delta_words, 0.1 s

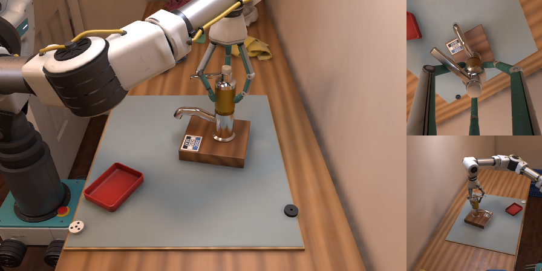R 52 475 738, 0 100 1, 92 0 40, 46, tips 0 -30 199, 25 15 199, -25 15 199. Base. Camera 654, 0 63 77, 100 1 0

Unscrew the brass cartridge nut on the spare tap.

R left 1 up 1 cw 15 open 2t500499500i501500500m500500500 B500500500
